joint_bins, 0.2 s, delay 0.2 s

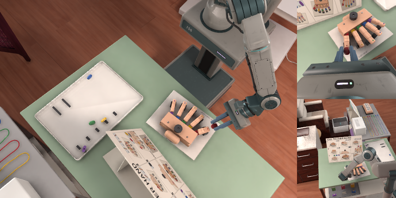R joints -27 47 38 111 94 -69 144, 464 331 928, 63 -29 -72, -42 -91 0, 19. Torso joints 560. Base. Camera 929 329 1904, -33 -24 -91, -71 70 7

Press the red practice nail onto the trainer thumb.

129 128 127 128 127 129 127 23 128 128 128 128
